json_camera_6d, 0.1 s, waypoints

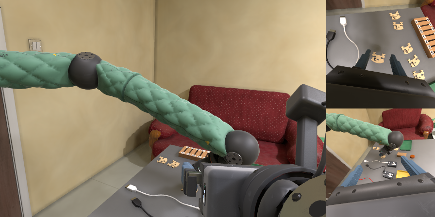R 94 92 283, 1 11 99, 100 6 -2, 110. L 94 216 627, -43 57 70, 80 -11 58, 56. Camera 412, 3 -97 -24
{"right": {"position": [0.094, 0.092, 0.283], "rotation": [0.061, -0.992, 0.114, 0.998, 0.059, -0.017], "gripper": 0.110}, "left": {"position": [0.094, 0.216, 0.627], "rotation": [-0.414, -0.812, 0.411, 0.803, -0.114, 0.585], "gripper": 0.056}}

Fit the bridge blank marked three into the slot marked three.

{"right": {"position": [0.094, 0.092, 0.283], "rotation": [0.059, -0.992, 0.115, 0.998, 0.058, -0.018], "gripper": 0.110}, "left": {"position": [0.095, 0.216, 0.626], "rotation": [-0.409, -0.813, 0.415, 0.809, -0.113, 0.576], "gripper": 0.056}}
